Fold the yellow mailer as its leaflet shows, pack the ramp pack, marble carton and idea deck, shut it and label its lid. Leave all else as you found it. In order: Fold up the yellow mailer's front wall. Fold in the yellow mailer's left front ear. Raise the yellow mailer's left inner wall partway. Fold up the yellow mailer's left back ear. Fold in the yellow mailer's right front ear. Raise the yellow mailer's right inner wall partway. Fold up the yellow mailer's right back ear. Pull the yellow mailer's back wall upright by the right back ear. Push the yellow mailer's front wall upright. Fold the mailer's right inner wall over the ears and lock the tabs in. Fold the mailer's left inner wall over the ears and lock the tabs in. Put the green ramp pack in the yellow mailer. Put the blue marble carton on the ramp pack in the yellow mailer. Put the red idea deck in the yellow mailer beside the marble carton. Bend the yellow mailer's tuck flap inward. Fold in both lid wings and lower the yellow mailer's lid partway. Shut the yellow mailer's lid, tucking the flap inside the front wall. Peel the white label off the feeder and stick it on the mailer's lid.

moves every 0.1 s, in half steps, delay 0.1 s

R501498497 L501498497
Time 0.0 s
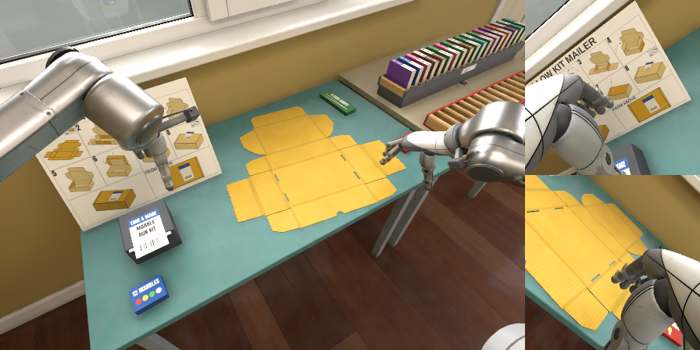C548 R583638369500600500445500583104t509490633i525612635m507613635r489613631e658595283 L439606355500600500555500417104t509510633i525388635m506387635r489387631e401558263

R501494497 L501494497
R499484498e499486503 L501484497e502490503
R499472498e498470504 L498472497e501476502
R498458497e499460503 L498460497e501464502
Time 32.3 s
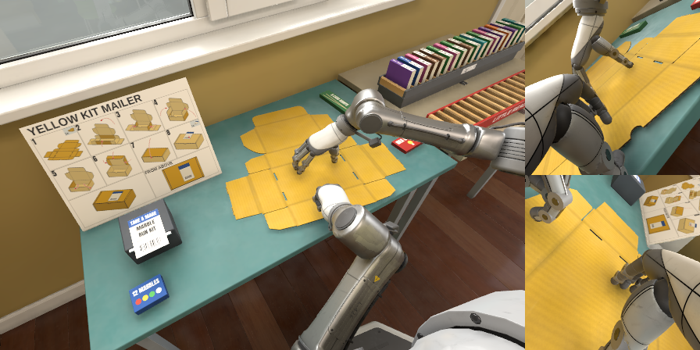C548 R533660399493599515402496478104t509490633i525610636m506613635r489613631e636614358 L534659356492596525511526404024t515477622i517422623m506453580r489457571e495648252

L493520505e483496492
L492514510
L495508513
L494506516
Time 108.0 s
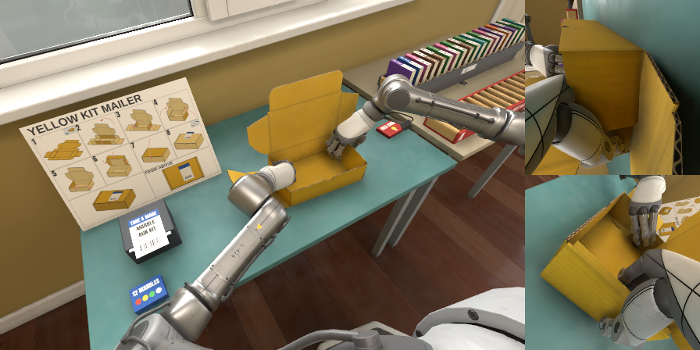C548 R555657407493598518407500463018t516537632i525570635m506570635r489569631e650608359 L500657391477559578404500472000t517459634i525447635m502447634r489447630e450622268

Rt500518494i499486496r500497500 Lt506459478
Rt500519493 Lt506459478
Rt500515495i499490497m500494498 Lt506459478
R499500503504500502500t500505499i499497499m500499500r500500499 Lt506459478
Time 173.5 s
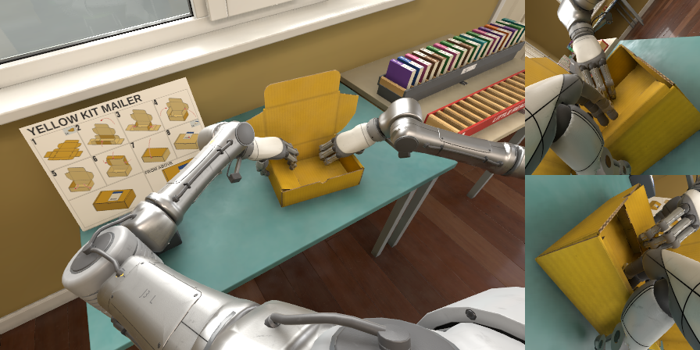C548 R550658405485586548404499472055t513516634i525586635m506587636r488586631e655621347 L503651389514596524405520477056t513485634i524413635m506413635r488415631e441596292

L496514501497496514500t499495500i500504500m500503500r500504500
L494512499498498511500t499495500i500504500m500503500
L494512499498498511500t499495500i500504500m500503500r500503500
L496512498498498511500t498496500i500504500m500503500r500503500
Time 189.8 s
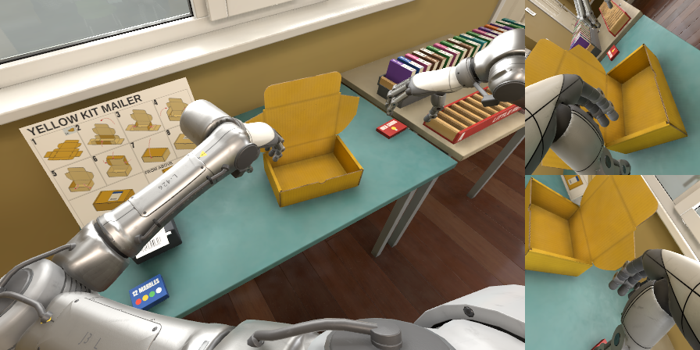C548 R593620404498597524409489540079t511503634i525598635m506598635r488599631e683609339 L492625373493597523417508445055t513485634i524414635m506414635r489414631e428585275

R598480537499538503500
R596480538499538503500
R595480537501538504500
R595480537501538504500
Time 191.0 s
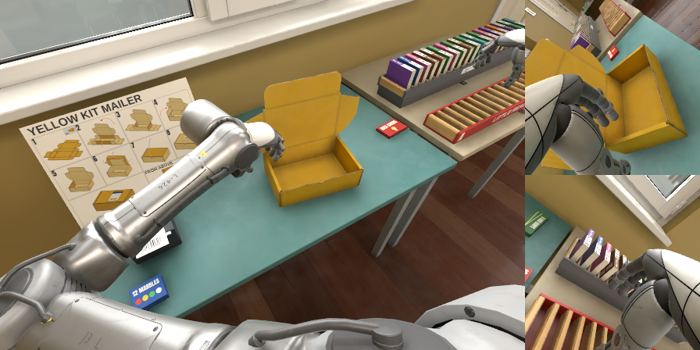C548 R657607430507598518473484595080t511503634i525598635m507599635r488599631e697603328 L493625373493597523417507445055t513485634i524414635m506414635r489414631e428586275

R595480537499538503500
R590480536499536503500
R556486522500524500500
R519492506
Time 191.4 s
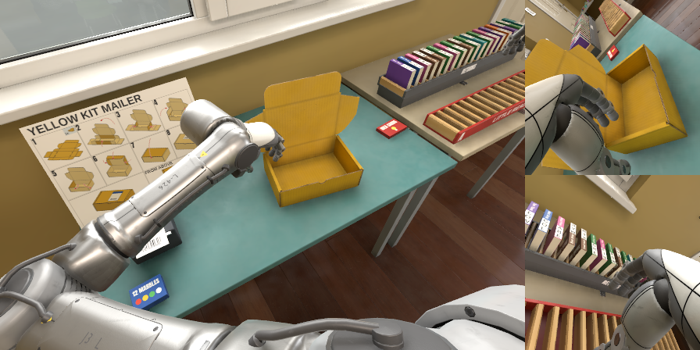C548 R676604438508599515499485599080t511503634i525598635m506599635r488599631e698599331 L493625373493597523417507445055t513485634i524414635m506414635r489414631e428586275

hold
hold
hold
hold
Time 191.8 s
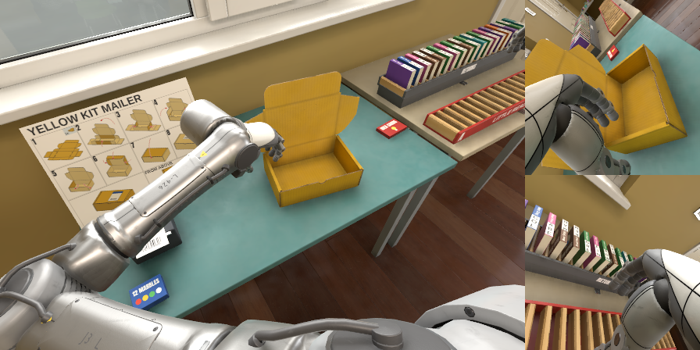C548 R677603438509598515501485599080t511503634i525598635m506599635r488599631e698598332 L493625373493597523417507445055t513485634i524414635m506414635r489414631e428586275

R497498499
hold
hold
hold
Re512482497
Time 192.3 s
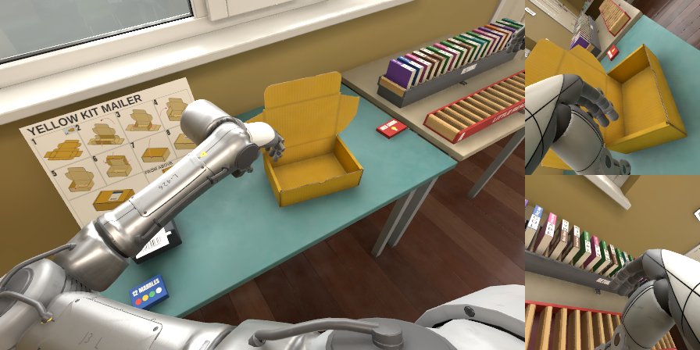C548 R677603438509598515501485599080t511503634i525598635m506599635r488599631e698598332 L493625373493597523417507445055t513485634i524414635m506414635r489414631e428586275

Re539446486
Re554416480
Re554402480
R498496497e544396487
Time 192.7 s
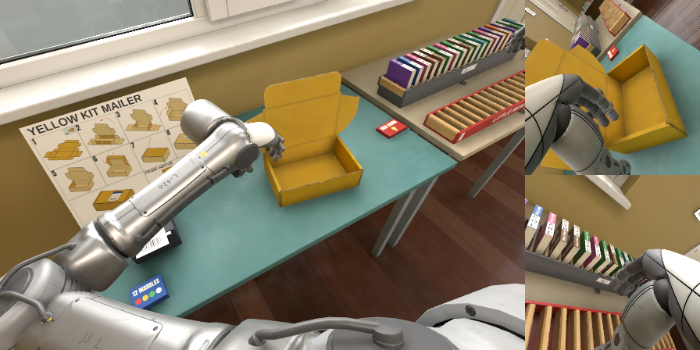C548 R677603438510598515501485599080t511503634i525598635m506599635r488599631e704589329 L493625373493597523417507445055t513485634i524414635m506414635r489414631e428585275

Re535394488
Re524396493
Re515402497
Re508406497
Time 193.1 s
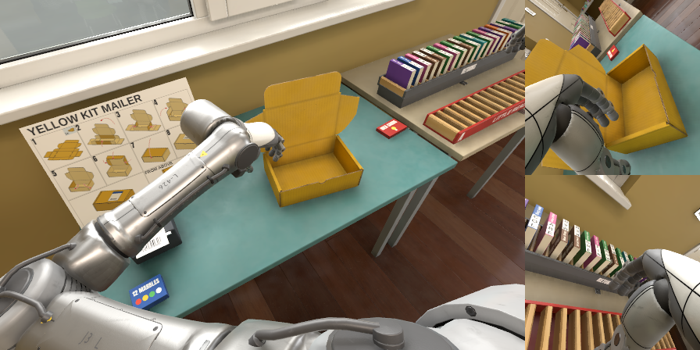C548 R676603438510598515501485599080t511503634i525598635m506599635r488599631e712567326 L493625373493597523417507445055t513485634i524414635m506414635r489414631e428585275

Re501414502
Re495424506
Re495444503
Re493452505
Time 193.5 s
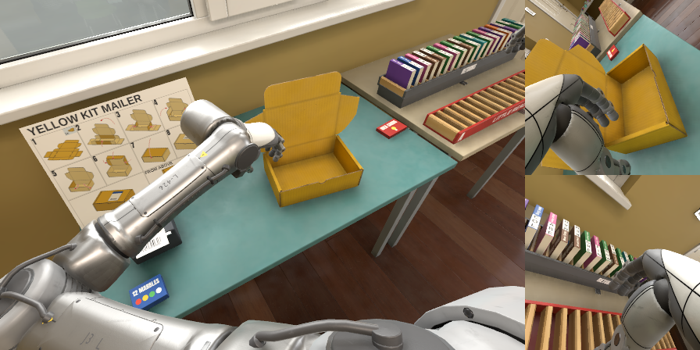C548 R677603438510598515501485599080t511503634i525598635m506599635r488599631e713548326 L493625373493597523417507445055t513485634i524414635m506414635r489414631e428586275

Re493470507
hold
hold
hold
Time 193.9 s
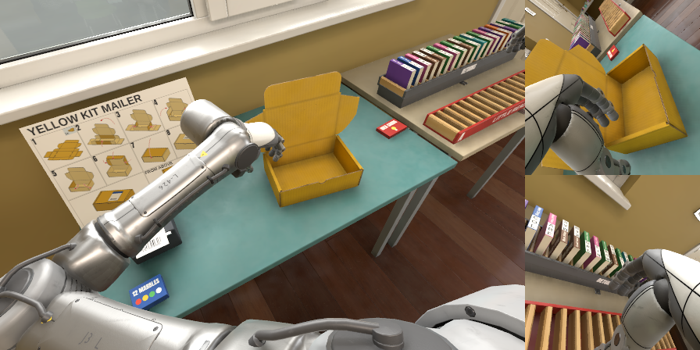C548 R677603438509598515501485599080t511503634i525598635m506599635r488599631e712541327 L493625373493597523417507445055t513485634i524414635m506414635r489414631e428585275

B501500505
B504499517
B508498532
R497498499500500500500 B511497546
B513496557
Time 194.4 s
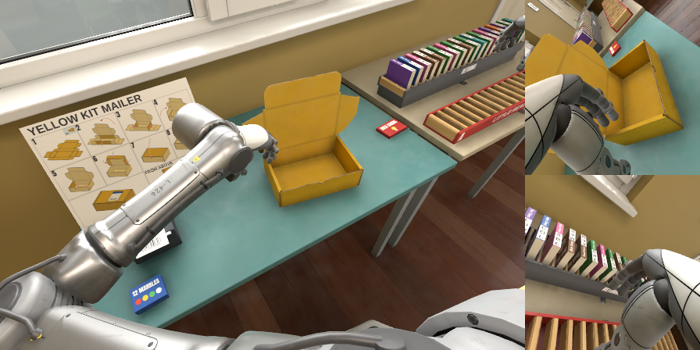C548 R667603444508598516496484599080t511503634i525598635m506599635r488599631e708541335 L487625370492597523420507441055t513485634i524414635m506414635r489414631e427585269

B516496567
R499496496 B517496572
B518496575
B517496573
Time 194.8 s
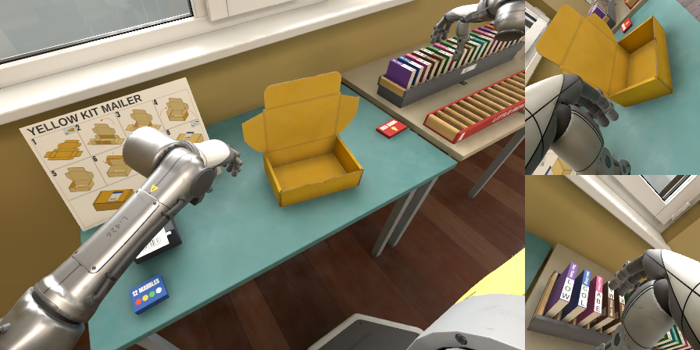C548 R628603464505598517478485596080t511503634i525598635m506599635r488599631e688541364 L465625358488597521432507427055t513485634i524414635m506414635r489414631e424585248

B516496569
B514497560
B512497550
B508498536
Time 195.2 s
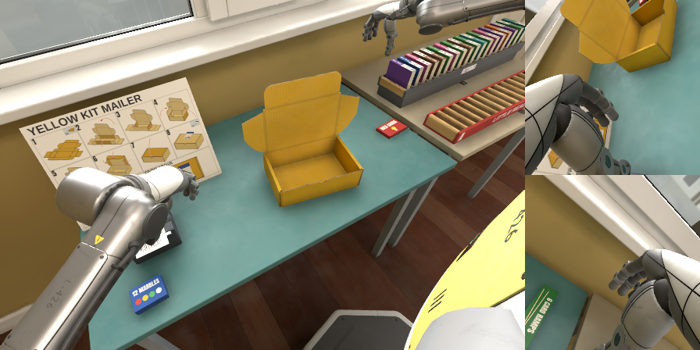C548 R583603477502598517459485590080t511503634i525598635m506599635r488599631e662540390 L443625340484597518448507415055t513485634i524414635m506414635r489414631e426585224

B504499521
hold
hold
hold
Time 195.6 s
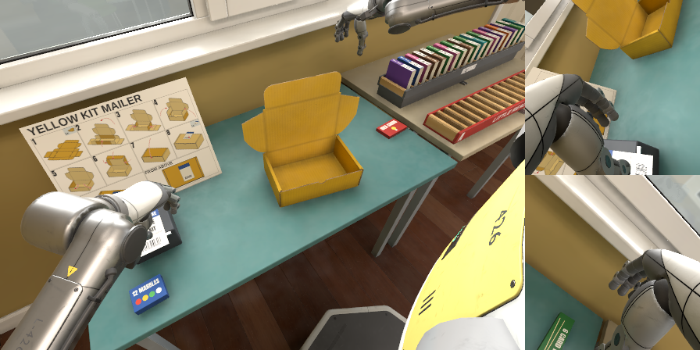C548 R566603479501598518453485587080t511503634i525598635m506599635r488599631e651540398 L437625332483597517454508412055t513485634i524414635m506414635r489414631e428585215

hold
hold
hold
hold
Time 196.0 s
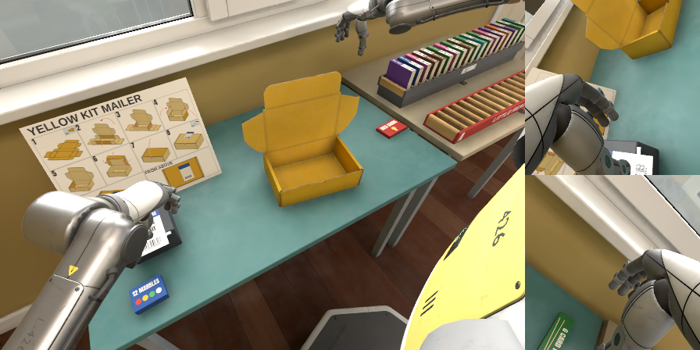C548 R566603479501598518453485587080t511503634i525598635m506599635r488599631e651541398 L437625332483597517454507412055t513485634i524414635m506414635r489414631e428585215

R502508496498516501500
R502520496498532504500
R499526496498538504500
R499524496497538502500
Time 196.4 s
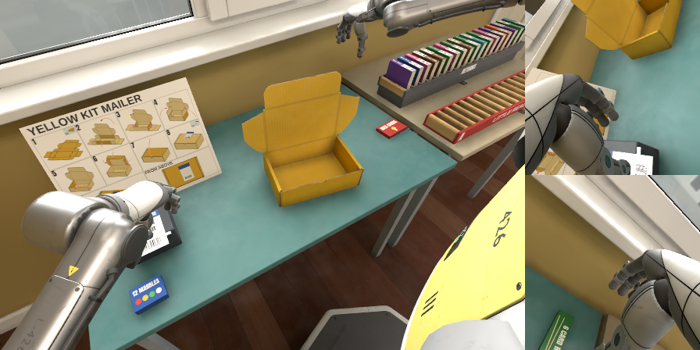C548 R567605479501599517463485592080t511503634i525598635m506599635r488599631e650543399 L437625332483597517454507412055t513485634i524414635m506414635r489414631e428585216

R499524496497538502500
R501524497497540502500
R502524496498540504500
R502524496498538504500
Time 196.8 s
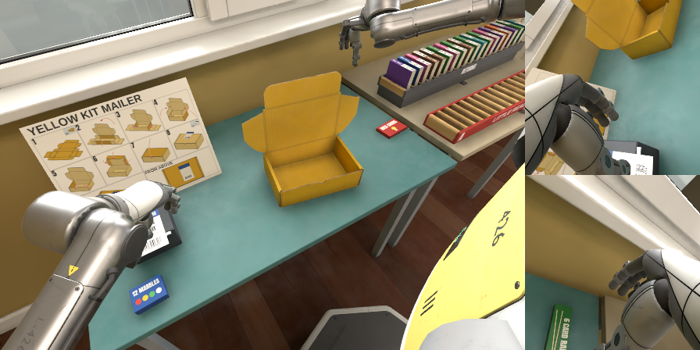C548 R567611478503599513491487599080t511503634i525598635m506599635r488599631e646552403 L437625332483597517454507412055t513485634i524414635m506414635r489414631e428585216

R502524496497538502500
R501524497497538502500
R499524496497538502500
R502524496497538502500
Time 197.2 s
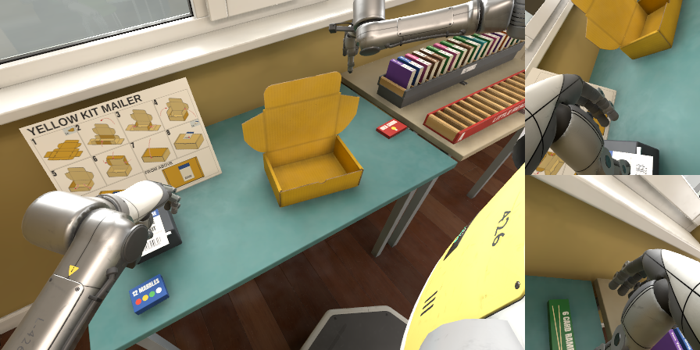C548 R567617478503599510519489598080t511503634i525598635m506599635r488599631e640560406 L437625332483597517454507412055t513485634i524414635m506414635r489414631e428585216

R502524496497538502500e460530515
R501524497497540502500
R501526497497540502500
R501526497497538502500
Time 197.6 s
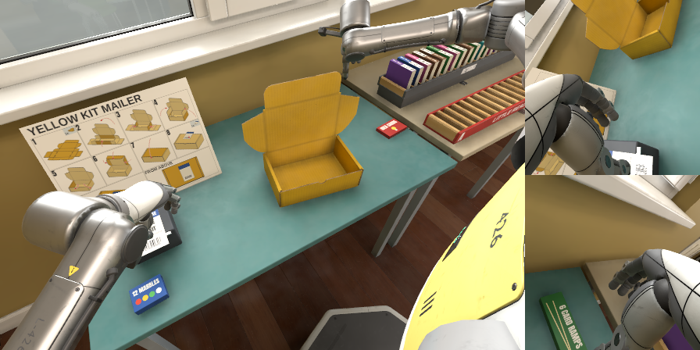C548 R567623478503600506546493589080t511503634i525598635m506599635r488599631e633566408 L437625332483597517454507412055t513485634i524414635m506414635r489414631e427586216

R502528499498538504500
R502530499498538504500
R501534502497538502500
R499536506497538502500
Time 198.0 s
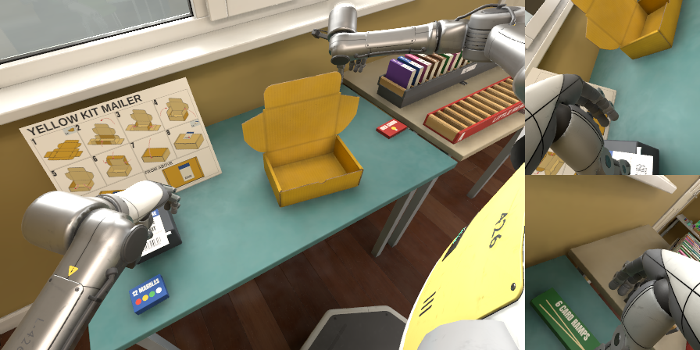C548 R567628478502600504567496574080t511503634i525598635m506599635r488599631e625574410 L437625332483597517454507412055t513485634i524414635m506414635r489414631e427586216

R493546512497536502500
R491556518497530502500
R486564526498518501500
R484562530e436528498
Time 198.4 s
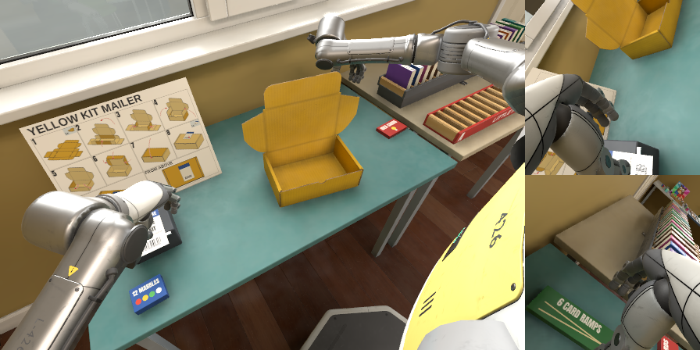C548 R566639480500600500585500552080t511503634i525598635m506599635r488599631e614582410 L437625332483597517454507412055t513485634i524414635m506414635r489414631e427586215

R489538520e457514498
R496510508504500499500e480504499
hold
hold
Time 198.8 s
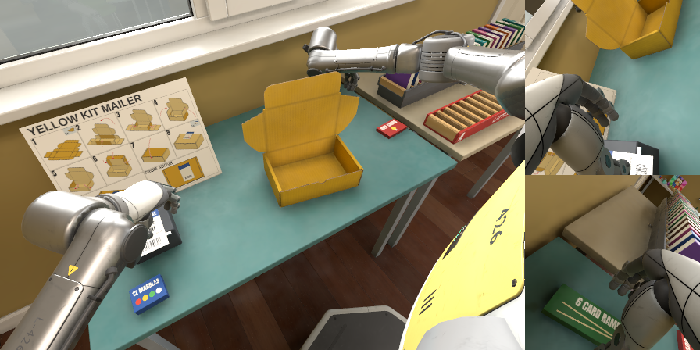C548 R564648485500600500587500549080t511503634i525598635m506599635r488599631e605585410 L437625333483597517454507412055t513485634i524414635m506414635r489414631e428585215

hold
hold
R503518501t501504500i500496500m500497500r500496500
R506536501t501505500i500494500m500495500r500494500
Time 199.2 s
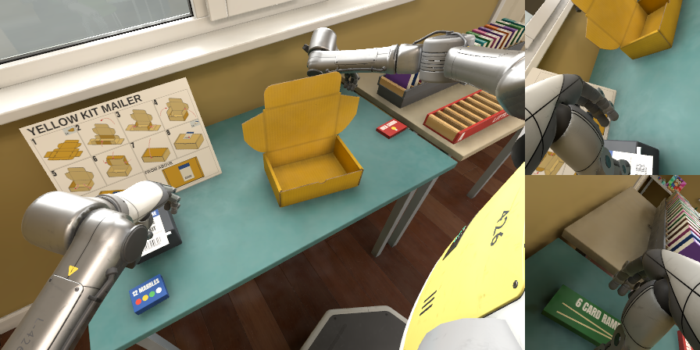C548 R564648485500600501587500549079t511503634i525598635m506598635r488599631e605585410 L437625332483597517454507412055t513485634i524414635m506414635r489414631e428585215

R504542499t501505500i500494500m500495500r500494500
R502536499t501505500i500494500m500495500r500494500
R499526498t501505500i500495500m500495500r500495500
R502514499t501505500i500495500m500495500r500495500
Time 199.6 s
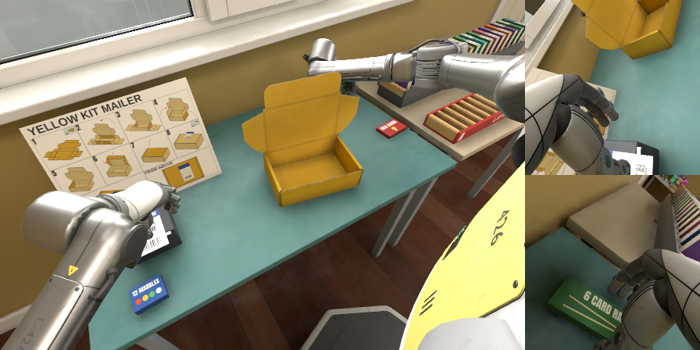C548 R564656486500600500587500549067t512509634i525591635m506593635r488591631e603589409 L437625332483597517454507412055t513485634i524414635m506414635r489414631e428585215

R501506497t501505500i500495500m500495500r500495500
Rt501504500i500495500m500495500r500495500
Rt501504500i500495500m500495500r500495500
R501498497t501504500i500495500m500495500r500495500
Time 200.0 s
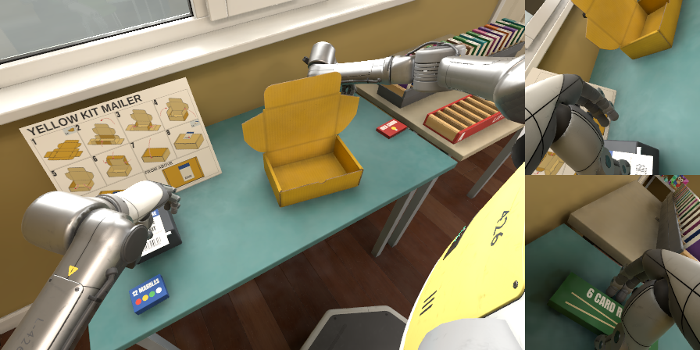C548 R564659486500600500587499549053t513516634i525584635m506585635r489584631e602590408 L437625332483597517454507412055t513485634i524414635m506414635r489414631e428585215

Rt501504500i500495500m500495500r500495500
Rt501504500i500495500m500495500r500496500
Rt500499500i500501500m500495500r500501500
R502498499m500495500r500501500
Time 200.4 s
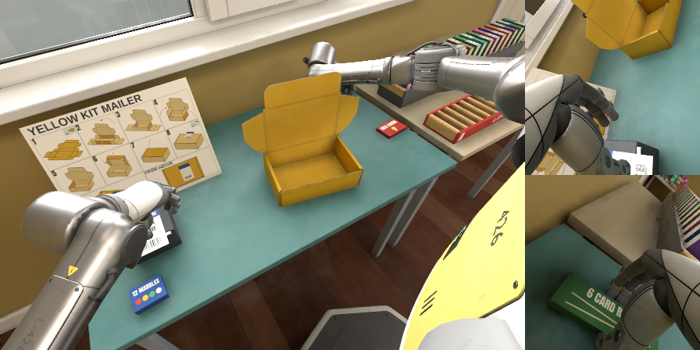C548 R564659486500600500587499549046t513518634i525579635m506579636r489579631e602590408 L437625332483597517454507412055t513485634i524414635m506414635r489414631e428585215

R502500499t500507499i500496499m500499499r500499500
R501500497t501515498i500492499m500499499r500499500
Rt502521497i499490498m500497498r500498500
Rt501518498m500495499r500498500
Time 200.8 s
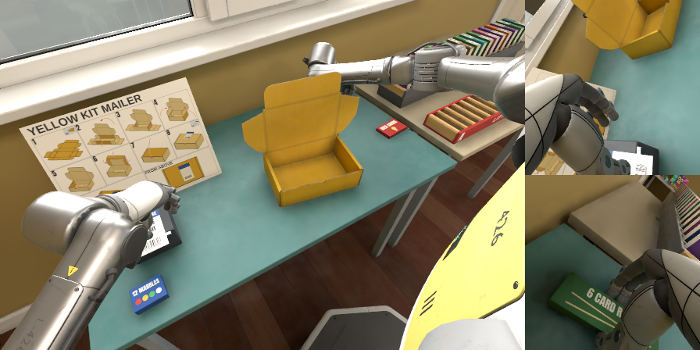C548 R564659486500600500587500549044t513519634i525578635m506579635r489579631e602590408 L437625332483597517454507412055t513485634i524414635m506414635r489414631e428585215

Rt501517497i499490498
Rt501517497m500494499r500497500
R501494497t501517497
R503474493t501517497
R507450488t501517497r500497499
R513422477t501517497e543462510
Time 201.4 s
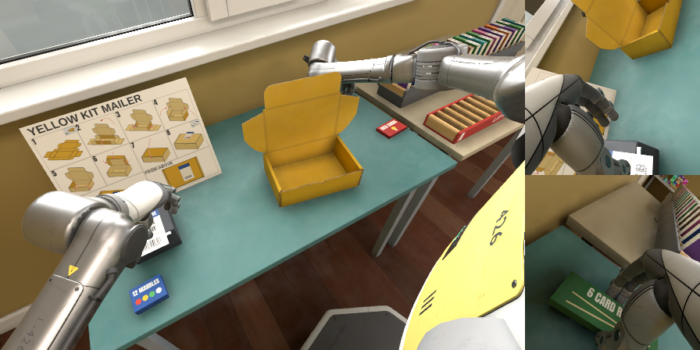C548 R565656485500600501587500549043t514520634i525578635m507578635r489579632e603590409 L437625333483597517454507412055t513485634i524414635m506414635r489414631e428585215

R516404467498498501500t501517497
R516392467498496501500t501517497
R512392472500494500500t501517497
R509390482499490498500t501517497
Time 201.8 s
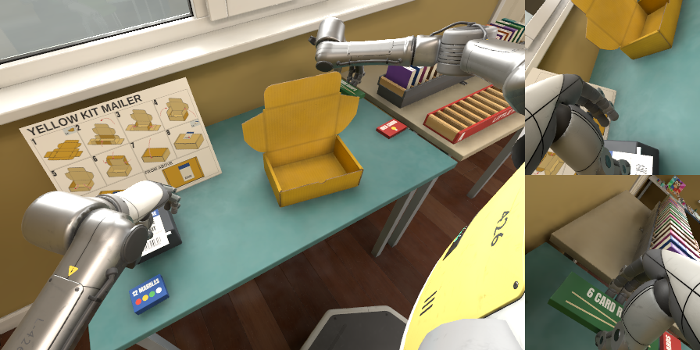C548 R568637479500600501586500551043t513520634i525578635m507578635r489578631e615581410 L437625332483597517454507412055t513485634i524414635m506414635r489414631e428585215

R505388489497486499500t501517497
R501386494497484499500t501517497e518428509
R501386497500482500500t501517497e520414508
R501386497500480500500t501517497e518414505
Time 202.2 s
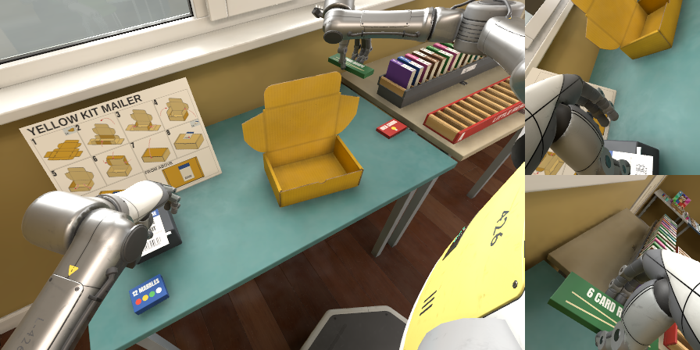C548 R568617478500600500581500558043t513519634i525578635m507578635r489578631e621569411 L437625332483597517454507412055t513485634i524414635m506414635r489414631e428585215

R498390494498480501500t501517497e512424504
R492392484498476501500t501517497e514438500
R484398472500472500500t501517497e514452495
R473412458500466500500t500517497
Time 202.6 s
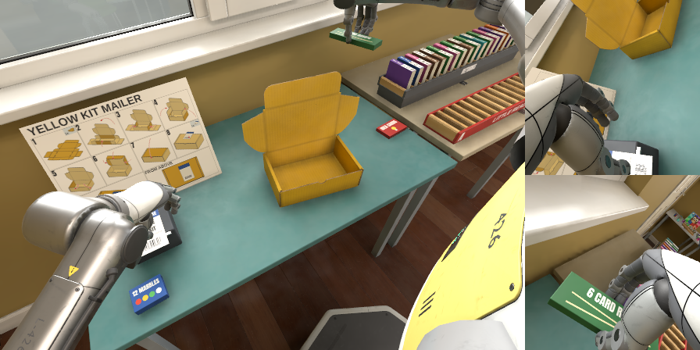C548 R567592476500600500569500572043t513519634i525578635m507578635r489578631e626553412 L437625333483597517454507412055t513485634i524414635m506414635r489414631e427586215

R466436443499464498500t500517497
R458456434500462500500t500517497m500495499
R452474429498462501500t500517497
R450488423498462501500t500517497
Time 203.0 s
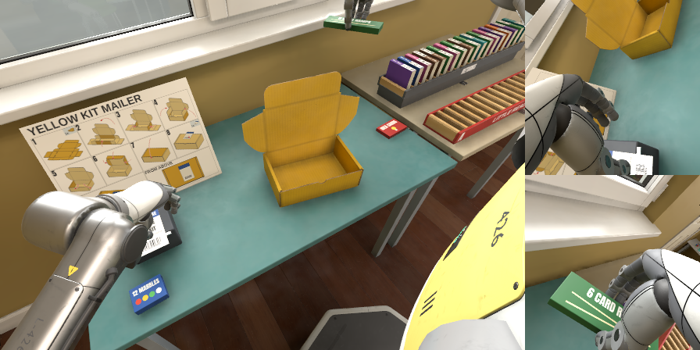C548 R559580464500600501548499588043t513519634i525578635m507578635r489578631e630546410 L437625332483597517454507412055t513485634i524414635m506414635r489414631e428586215

R449494421498462501500t500517497
R446498418500462500500t500517497
R445500419498462501500t500517497e491500504
R445500419498462501500t500517497
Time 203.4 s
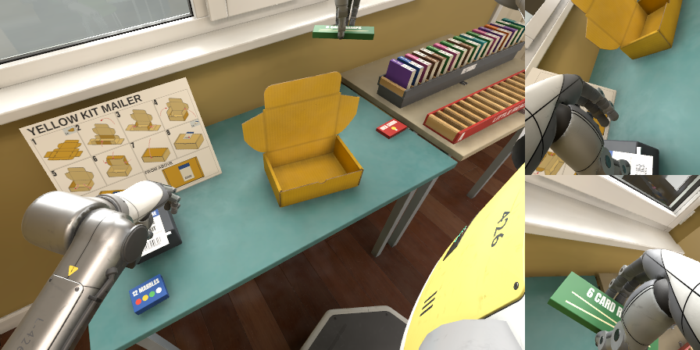C548 R549579448500600501522499598043t513519634i525578635m507578635r489578631e631545410 L437625332483597517454507412055t513485634i524414635m506414635r489414631e428586216

R448498420498462501500t500517497
R446498418498462501500t500517497
R445500419498462501500t500517497
R446500421498462501500t500517497
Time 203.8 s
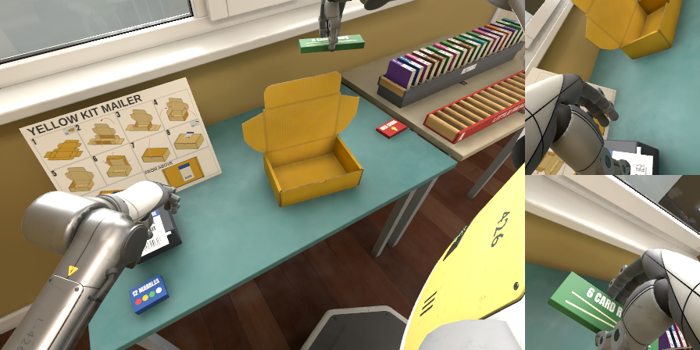C548 R539579433500600501498499600043t513519634i525578635m507578635r489578631e628546411 L437625332483597517454507412055t513485634i524414635m506414635r489414631e428586216

R449498426497466499500t500517497
R469498451498478501500t500517497
Rt500517497
Rt500517497
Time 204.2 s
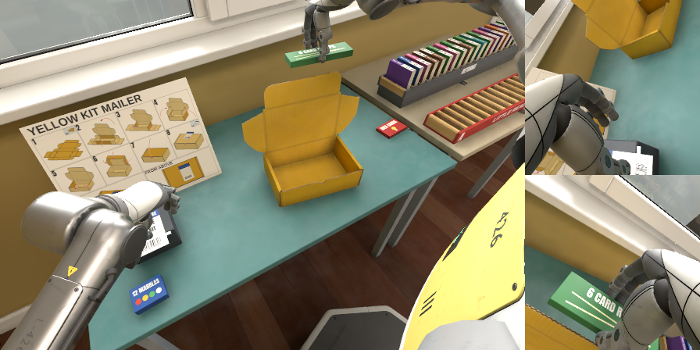C548 R529579419500600501475499597043t513519634i525578635m507578635r489578631e621548413 L437625332483597517454507412055t513485634i524414635m506414635r489414631e428586216

R502498499t500517497
Rt500517497 B499500500
Rt500517497 B491500500
Rt500517497 B476500500
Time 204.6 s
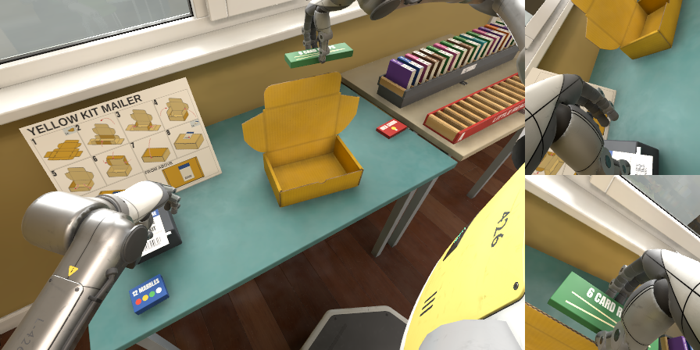C548 R529579419500600500475500597043t513519634i525578635m507578635r489578631e622549413 L437626332483597517454507412055t513485634i524414635m506414635r489414631e428586215

Rt500517497 B461499500
Rt500517497 B450499500
Rt500517497 B445499500
Rt500517497 B448499500
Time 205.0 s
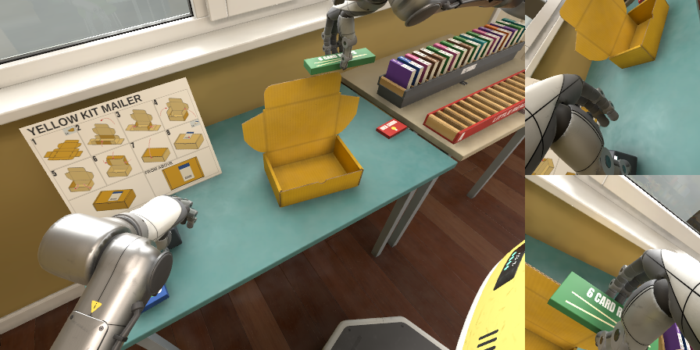C548 R540579409500600500475500597043t513519634i525578635m507578635r489578631e633548403 L448625323483597517454507412055t513485634i524414635m506414635r489414631e438585206

Rt500517497 B458499500
Rt500517497 B472500500
Rt500517497
Rt500517497
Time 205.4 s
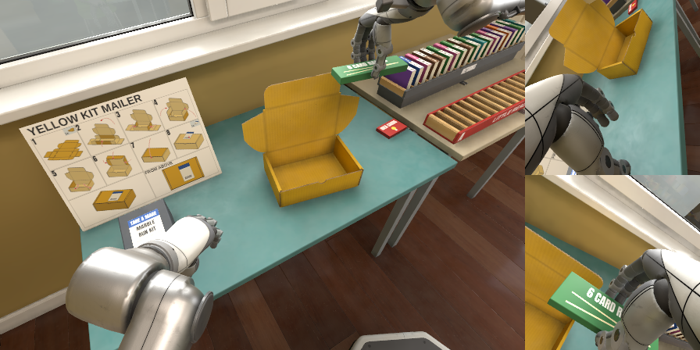C548 R554579397499600500475500597043t513519634i525578635m507578635r489578631e645549391 L462625310483597517454507412055t513485634i524414635m506414635r489414631e452586194

Rt500517497
Rt500517497
Rt500517497
Rt500517497
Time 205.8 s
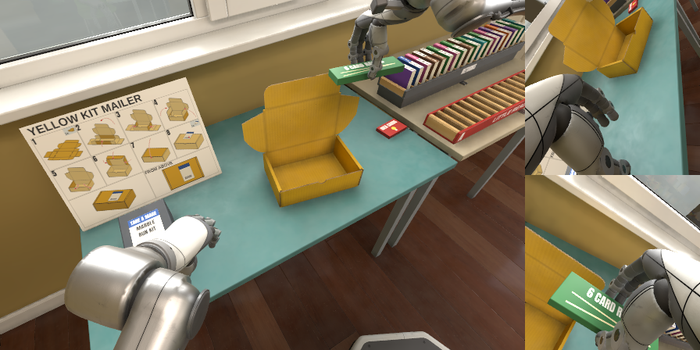C548 R553580398500600500475500597043t513519634i525578635m507578635r489578631e646549391 L461626311483597517454507412055t513485634i524414635m506414635r489414631e452586194

Rt500517497
Rt500517497
Rt500517497
Rt500517497
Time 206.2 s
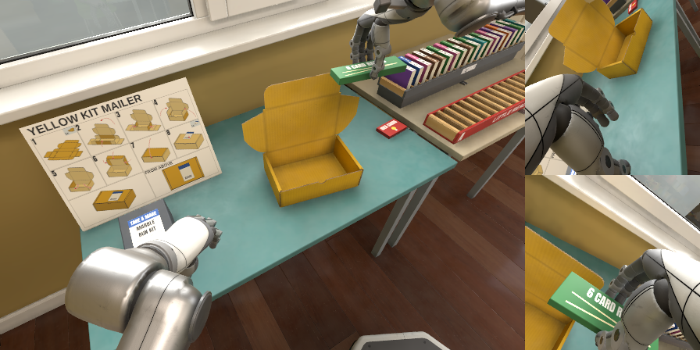C548 R553579397500600500475500597043t513519634i525578635m507578635r489578631e646549391 L461625311483597517454507412055t513485634i524414635m506414635r489414631e452586194

Rt499517497
R488524493t499517497
R469564490t499517497
R455594487t499517497
